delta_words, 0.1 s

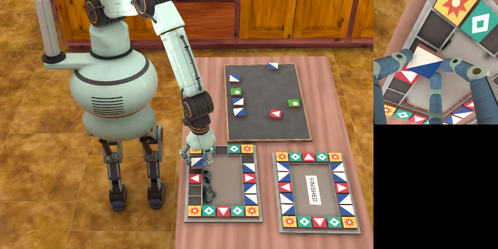R 1 1293 1180, 3 100 1, 100 -3 4, 33, tips 0 -44 147, 12 8 146, -13 8 146. Base. Camera 2104, -3 69 72, 100 4 0

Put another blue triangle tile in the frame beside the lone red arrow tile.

R left 6 down 7 near 8 tipnear 1 cw 3 close 15t500508498i497495498m503495498 B500500500
